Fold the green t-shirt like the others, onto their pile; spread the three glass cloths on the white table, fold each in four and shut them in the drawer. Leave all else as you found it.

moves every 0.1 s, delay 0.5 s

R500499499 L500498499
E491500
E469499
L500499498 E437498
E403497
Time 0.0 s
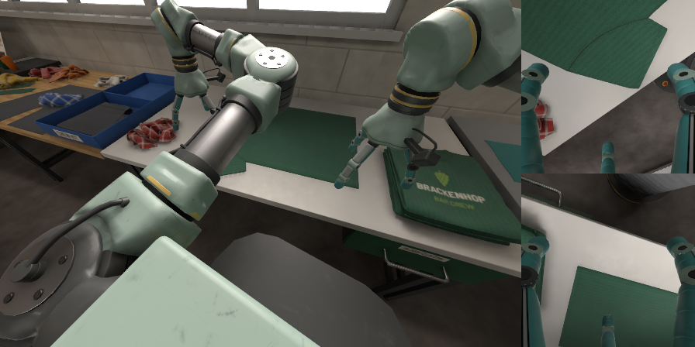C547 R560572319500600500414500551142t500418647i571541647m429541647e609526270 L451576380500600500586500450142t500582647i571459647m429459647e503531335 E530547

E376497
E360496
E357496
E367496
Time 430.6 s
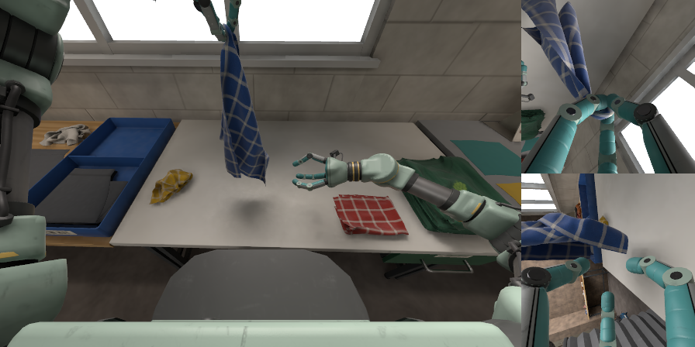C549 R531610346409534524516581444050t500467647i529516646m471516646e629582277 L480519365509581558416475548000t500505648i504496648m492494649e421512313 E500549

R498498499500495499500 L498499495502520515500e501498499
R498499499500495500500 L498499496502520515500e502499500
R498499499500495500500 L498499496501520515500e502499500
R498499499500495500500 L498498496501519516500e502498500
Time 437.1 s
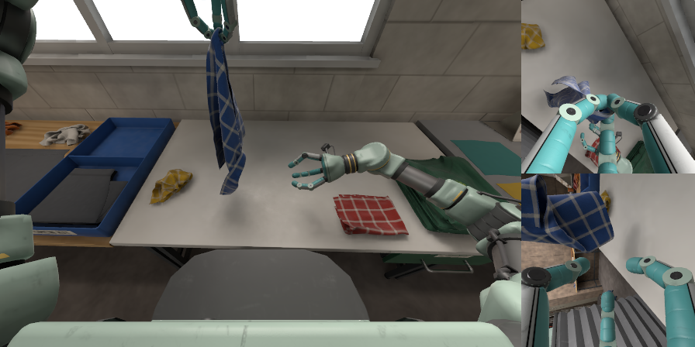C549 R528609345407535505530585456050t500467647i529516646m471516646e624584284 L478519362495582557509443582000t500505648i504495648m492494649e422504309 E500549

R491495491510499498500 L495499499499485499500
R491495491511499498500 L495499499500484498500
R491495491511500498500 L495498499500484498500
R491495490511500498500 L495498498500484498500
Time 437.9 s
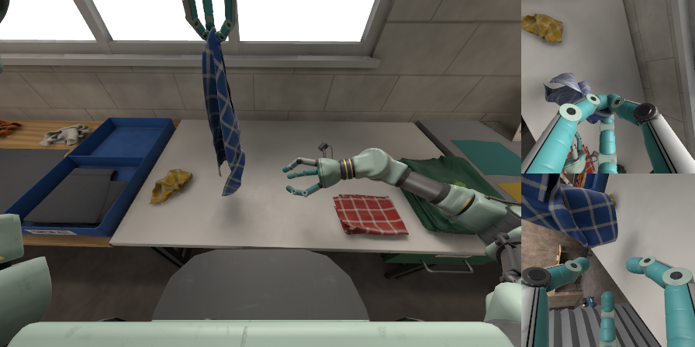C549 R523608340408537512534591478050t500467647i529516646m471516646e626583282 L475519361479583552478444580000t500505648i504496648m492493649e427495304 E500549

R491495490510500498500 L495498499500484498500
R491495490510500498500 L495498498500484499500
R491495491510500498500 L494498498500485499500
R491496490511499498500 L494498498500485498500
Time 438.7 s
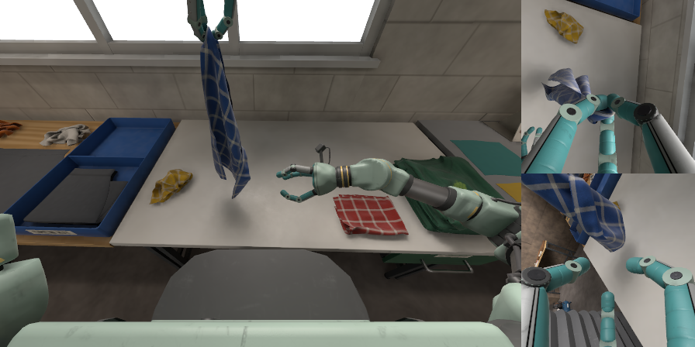C549 R518606334410538521538592500050t500467647i529516646m471516646e628580280 L472519361466584542449446567000t500505648i504496648m492494649e435489300 E500549

R491495490511500498500 L494498499500485498500
R490495490510500498500 L494498499500485499500
R490495490510499498500 L494498499500488499500e516499498
R492496492509499499500 L496499499500492499500e511502501
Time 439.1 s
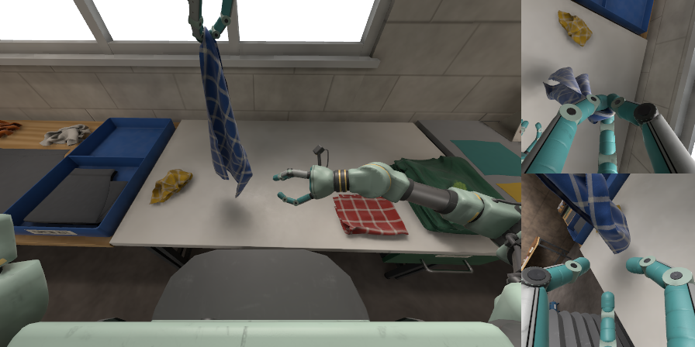C548 R515605332410537524540591512050t500467647i529516646m471516646e628580281 L470519361461585535438447558000t500505648i504496648m492494649e439487298 E500549

R494496493507500499500 L497499499501495499500e504506506
hold
R496498497502500500500 L498499499
hold
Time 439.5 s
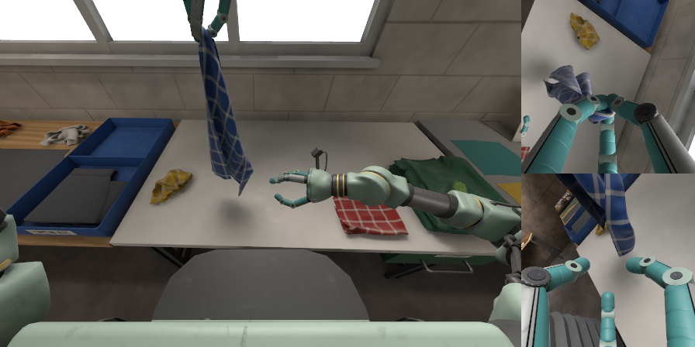C548 R513604329411536528542588523050t500467647i529516646m471516646e627581280 L469519361457586528428449546000t500505648i504496648m492494649e444486297 E500549

hold
hold
hold
L498499498
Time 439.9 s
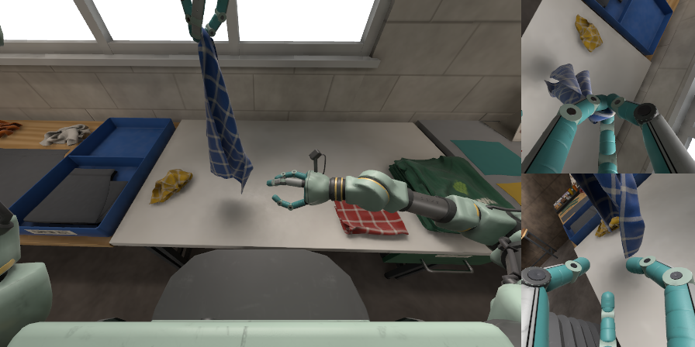C548 R511603327411534531543585530050t500467647i529516646m471516646e627583280 L468519361456586525424449540000t500505648i504496648m492494649e446486298 E500549

hold
hold
hold
hold
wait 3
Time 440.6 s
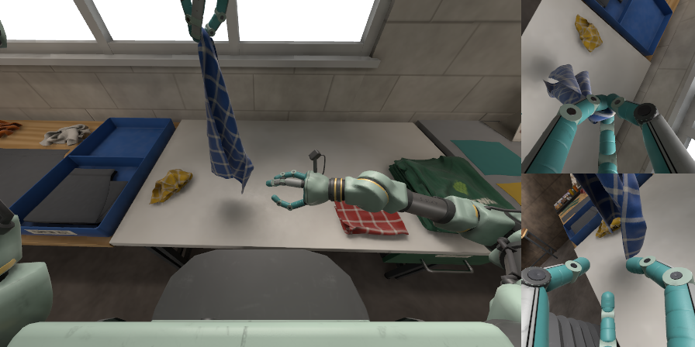C548 R511603327411534531543585531050t500467647i529516646m471516646e627583280 L468519361456586525424449540000t500505648i504496648m492494649e445486298 E500549

hold
hold
hold
hold
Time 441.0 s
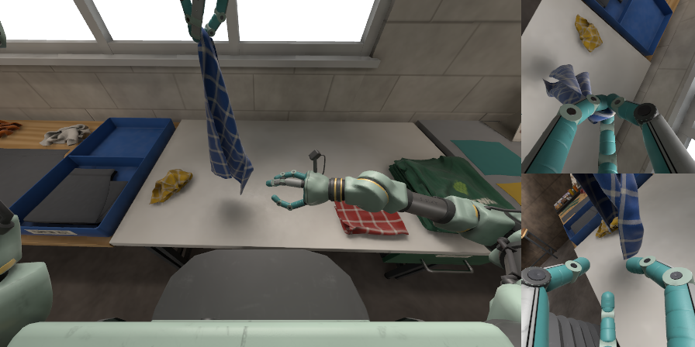C549 R511603327411534531543585531050t500467647i529516646m471516646e627583280 L468519361456586525424449540000t500505648i504496648m492494649e445486298 E500549

hold
hold
hold
hold
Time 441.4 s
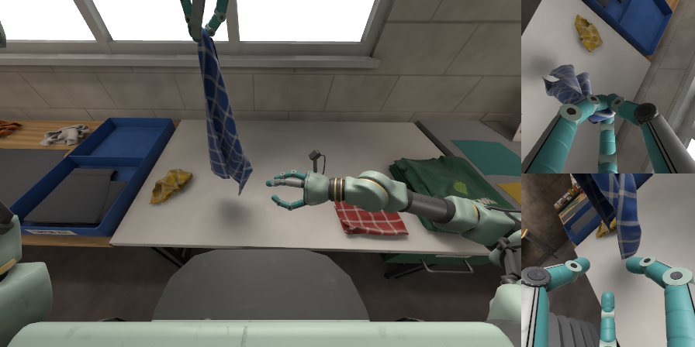C548 R511603327411534531543585531050t500467647i529516646m471516646e627583280 L468519361456586525424449540000t500505648i504496648m492494649e445486298 E500549

hold
hold
hold
hold
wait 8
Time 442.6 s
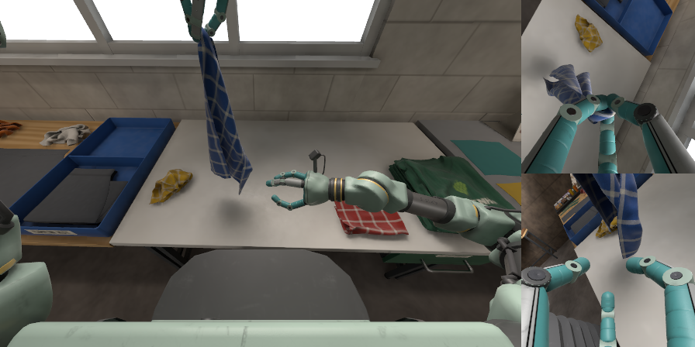C548 R511603327411534531543585531050t500467647i529516646m471516646e627583280 L468519361456586525424449540000t500505648i504496648m492494649e445486298 E500549

hold
hold
hold
hold
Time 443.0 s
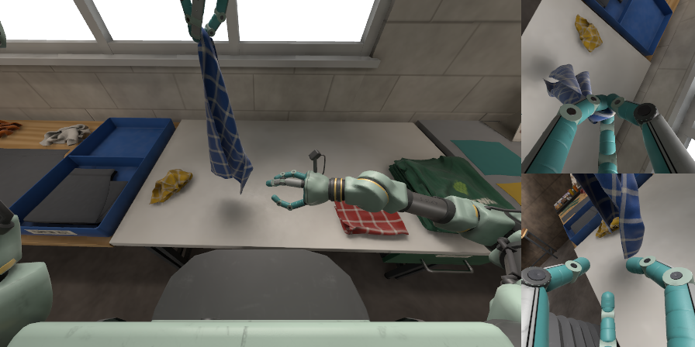C548 R511603327411534531543585531050t500467647i529516646m471516646e627583280 L468519361456586525424449540000t500505648i504496648m492494649e445486298 E500549

hold
hold
hold
hold
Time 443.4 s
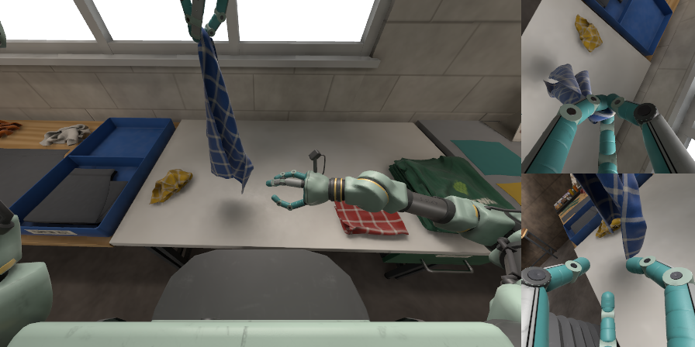C548 R511603327411534531543585531050t500467647i529516646m471516646e627583280 L468519361456586525424449540000t500505648i504496648m492494649e445486298 E500549

hold
hold
hold
hold
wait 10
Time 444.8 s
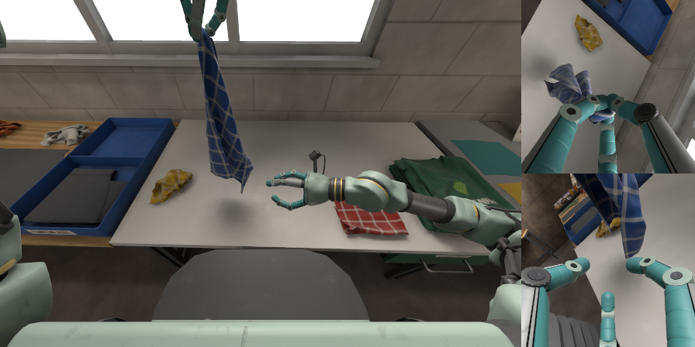C548 R511603327411534531543585531050t500467647i529516646m471516646e627583280 L468519361456586525424449540000t500505648i504496648m492494649e445486298 E500549

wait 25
R493497499500501498500t500503500i498499500m502499500
R487494501499502496500t500505500i496498500m504498500
R478490504498504494500t500501500i499499500m501500500e479507526
R471488507497506492500t500506498i492495498m508496498
R466486508496508490500t500501500i499499500m501499500
R464486509496509489500t500507498i492495497m508495497
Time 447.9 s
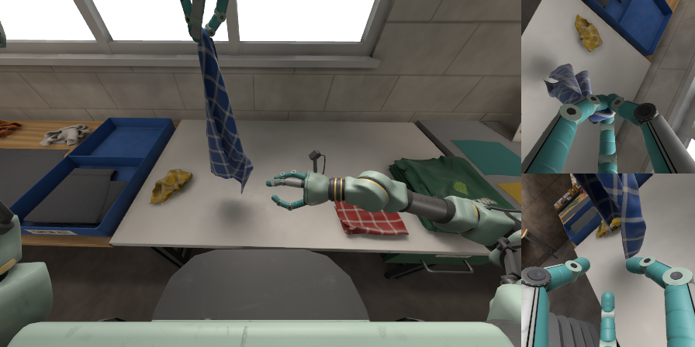C548 R511603327411534531543585531050t500467647i529516646m471516646e627583280 L468519361456586525424449540000t500505648i504496648m492494649e445486298 E500549

R464486509496509488500t500498501i502501501m498501501
R464486509496510488500t500498501i502502501
R465487509495511486500
R465489510494512485500
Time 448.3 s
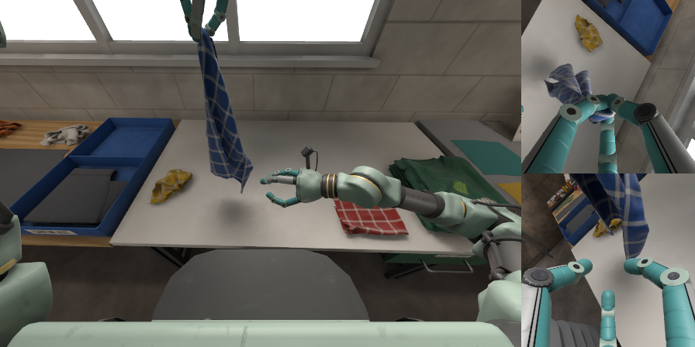C548 R505601329414539533549583528043t500471646i525514646m474515646e621586286 L468519361456586525424449540000t500505648i504496648m492494649e445486298 E500549

R468492510494512485500
R471496511495511486500
R475504512496510489500
R478512513497508492500
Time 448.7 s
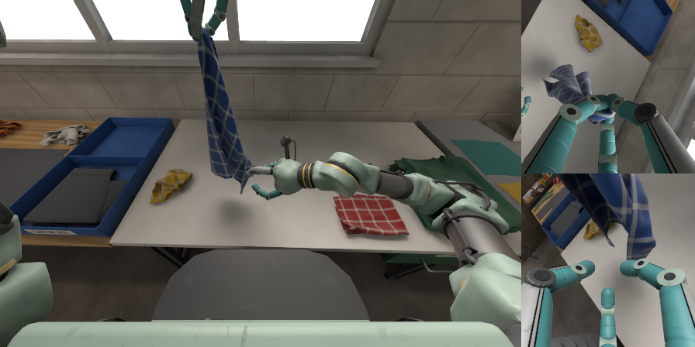C549 R494597332423551539561577519038t500472646i523513646m477513646e606585302 L468519361456586525424449540000t500505648i504496648m492494649e446486298 E500549

R484517511498506495500
R491517508
R496512503500502499500
hold
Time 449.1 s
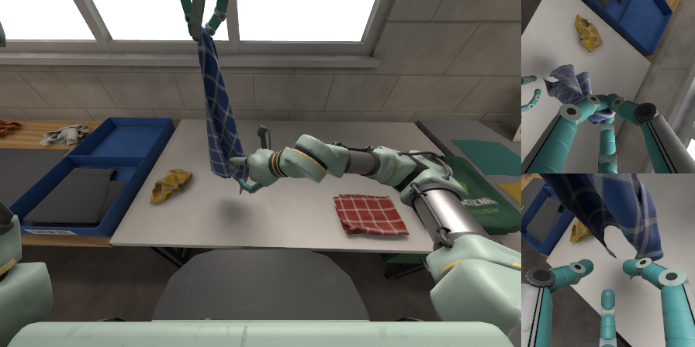C549 R484595336438565544574567505041t500471647i524514646m475514646e588575316 L468519361456586525424449540000t500505648i504496648m492494649e446486298 E500549

R499501499
hold
hold
R498501501
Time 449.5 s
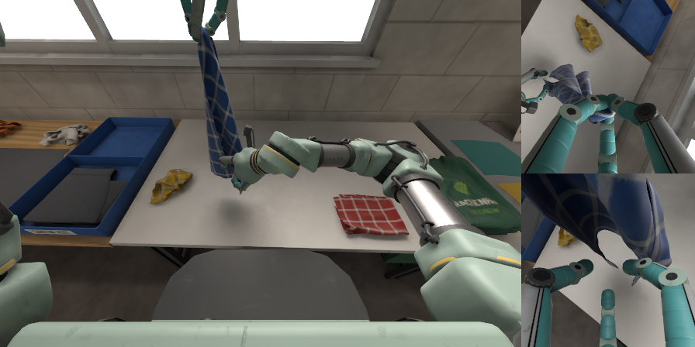C549 R479600340446571546579562498041t500471647i524514646m475514646e578573320 L468519361456586525424449540000t500505648i504496648m492494649e446486298 E500549

R495504503
R492508505
R489512507
R488514508
R487514508
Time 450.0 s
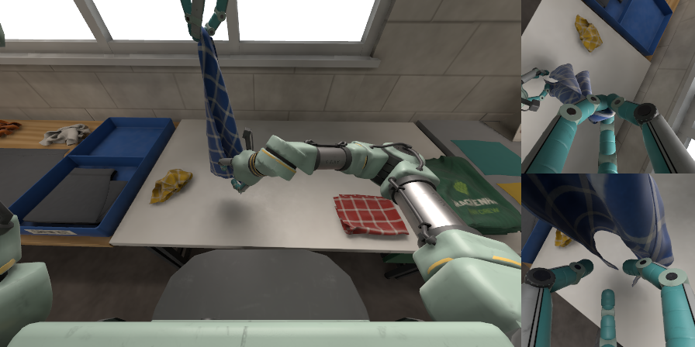C549 R478602340447571547579561497041t500471647i524514646m475514646e578574320 L468518361456586525424449540000t500505648i504496648m492494649e446486298 E500549

R488512507
R491509505
R495506503
hold
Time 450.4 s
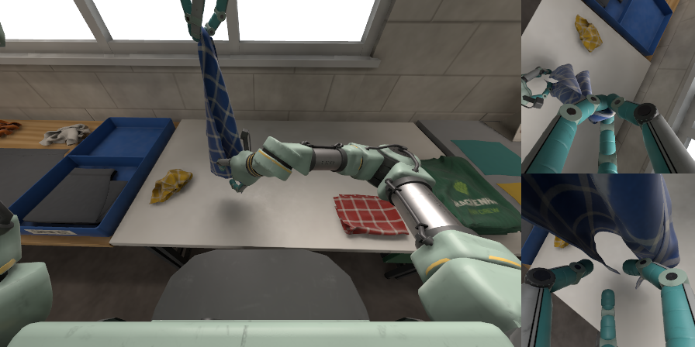C549 R476604342447571547579561497041t500471647i524514646m475514646e576576320 L468518361456586525424449540000t500505648i504496648m492494649e446486298 E500549

hold
hold
hold
hold
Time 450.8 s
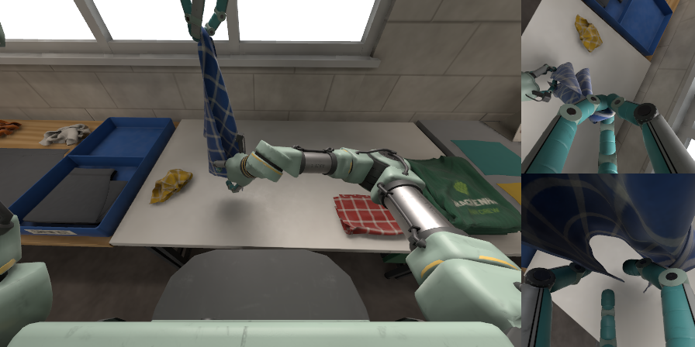C549 R473609345447571547579561497041t500471647i524514646m475514646e573579320 L468519361456586525424449540000t500505648i504496648m492494649e446486298 E500549

Rt500505500i496497500m504498500
hold
Rt500505500
Rt500505500i496498500m504498500
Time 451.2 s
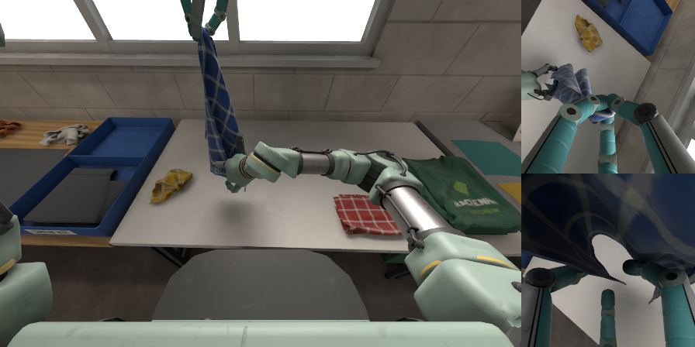C549 R472610345447571547579561497041t500471647i524514646m475514646e572580320 L468518361456586525424449540000t500505648i504496648m492494649e446486298 E500549

Rt500505500i496498500m504498500
Rt500505500i496498500
Rt500505500i496498500m504498500
Rt500505500i496498500m504498500
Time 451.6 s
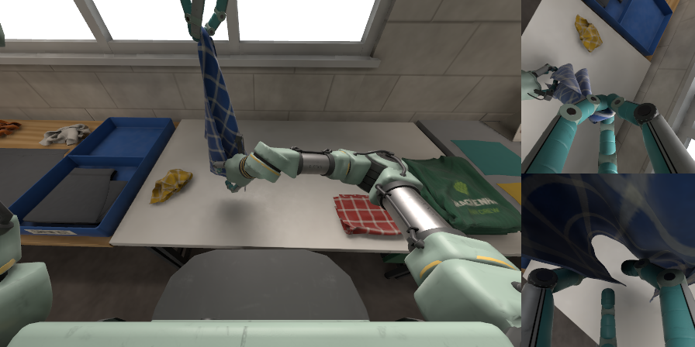C549 R472610345447571547579561497035t500475647i522513646m477513646e572580320 L468518361456586525424449540000t500505648i504496648m492494649e446486298 E500549

Rt500505500i496498500m504498500
Rt500505500i496497500m504498500
Rt500505500i496497500m504497500
Rt500505500i496497500m504497500
